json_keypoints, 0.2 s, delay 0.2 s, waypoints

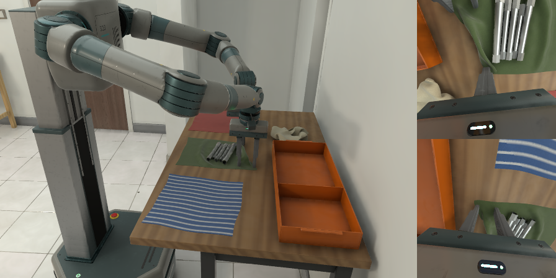R 631 -90 14, 0 3 -100, -100 4 0, 44. L 607 74 16, 0 0 -100, -100 3 0, 0. Base. Camera 639 -1117 625, -13 88 -45, 99 14 -1
{"right": {"points": [631.1, -93.9, 133.5, 662.6, -91.3, 13.5, 599.1, -89.1, 13.7]}, "left": {"points": [606.5, 73.7, 135.7, 596.9, 74.6, 15.7, 616.9, 74.0, 15.7]}, "base": [0.0, 0.0, 0.000]}

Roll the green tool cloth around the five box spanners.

{"right": {"points": [630.3, -94.2, 131.5, 661.7, -91.4, 11.4, 598.0, -89.1, 11.7]}, "left": {"points": [616.5, 75.1, 131.7, 606.8, 76.0, 11.7, 626.8, 75.4, 11.7]}, "base": [0.0, 0.2, 0.000]}
